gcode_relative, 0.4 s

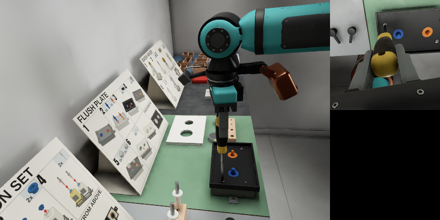R 591 -306 226, 0 0 -100, -20 -98 0, 31. Camera 772 186 552, -8 -89 -45, -98 15 -10

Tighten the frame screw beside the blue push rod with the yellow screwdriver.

G91 G1 X-0.4 Y0.1 Z6.3 A0.0 B-0.1 C6.7 S22.9
